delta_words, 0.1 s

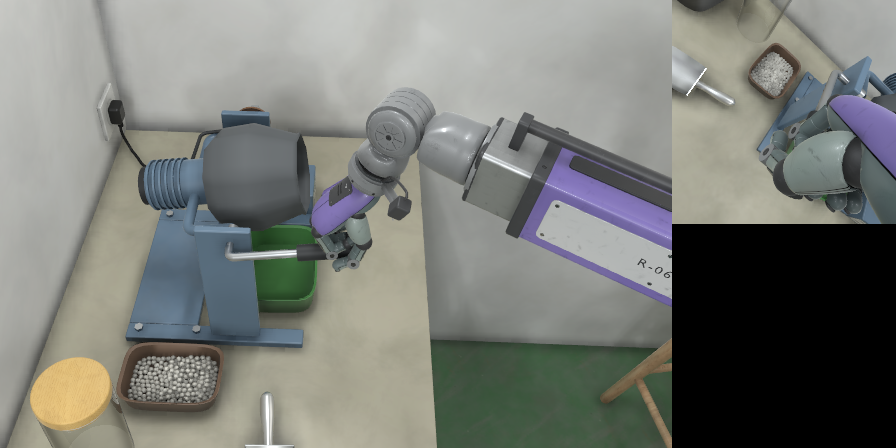R 36 756 673, 29 96 -1, -96 29 4, 0, tips 35 65 101, 18 32 75, 6 28 76, -8 26 69, -19 28 64. Camera 1010, 1 71 70, 100 -2 0

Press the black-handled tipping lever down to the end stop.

R right 9 down 48 tipright 1t499500500i500500500m500501500r500500500l501500500
